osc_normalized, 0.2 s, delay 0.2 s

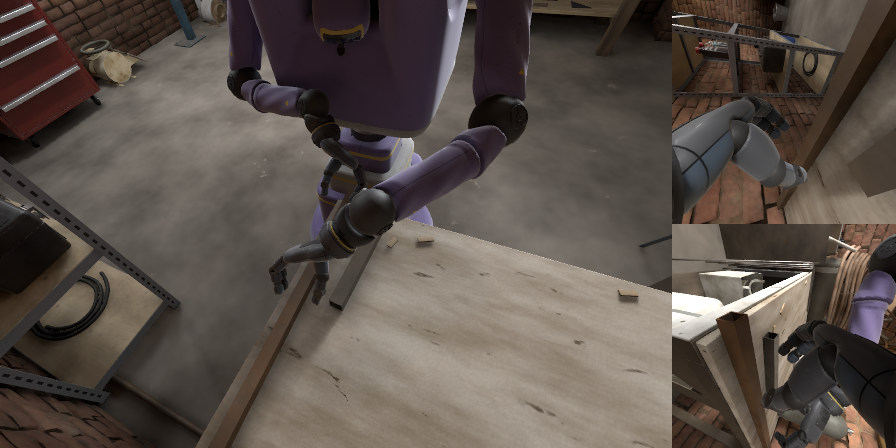R 399 79 75, 78 5 -63, -7 100 -1, 53, tips 16 6 106, 26 74 107, 7 74 107. L 641 107 78, 66 1 -75, -7 100 -5, 53, tips 17 -6 106, 26 -74 107, 7 -74 107. Camera 810 308 587, -52 -32 -80, -41 91 -9

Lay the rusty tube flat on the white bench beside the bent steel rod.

[-0.004, 0.006, -0.008, -0.004, 0.029, -0.015, -0.29, 0.000, 0.000, 0.000, 0.000, 0.000, 0.000, 0.000, 0.000, 0.000, 0.009, -0.010, -0.007, 0.016, -0.014, -0.020, -0.28, 0.000, 0.000, 0.000, 0.000, 0.000, 0.000, 0.000, 0.000, 0.000]
